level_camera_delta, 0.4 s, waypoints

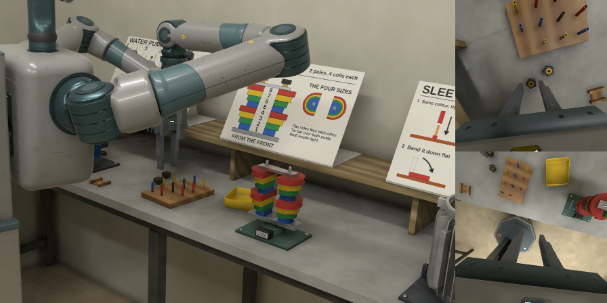R -126 444 1613, 0 100 0, 85 0 -53, 43. L -170 656 1991, 0 100 0, -75 0 -66, 43. Base. Camera 707, 1 29 96, 100 -5 0

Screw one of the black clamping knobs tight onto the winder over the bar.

R500500500 L500531499501500501460 B500500500
